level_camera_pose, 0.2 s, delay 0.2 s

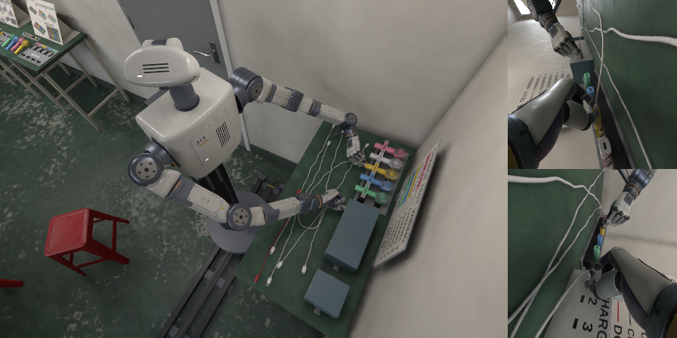R 273 1160 453, 74 57 -35, 48 -8 88, 2, tips 15 35 123, 16 59 125, 7 45 63, -10 43 56, -22 42 51. L 412 1163 674, 67 53 -52, 57 10 82, 0, tips 14 -37 123, 16 -58 125, 7 -45 63, -10 -43 56, -22 -42 51. Base. Camera 1214, -10 86 50, 99 11 0
R568790363574557465548492588002t500500500i500500500m500500500r500500500l500500500 L603791418567553448557510582000t500500500i500500500m500500500r500500500l500500500 B500500500

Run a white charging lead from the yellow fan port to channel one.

R570790362574557464549493587000t502530486i506468483 L604791417567553448556509582000t502473487i506531483r500500499l501501500
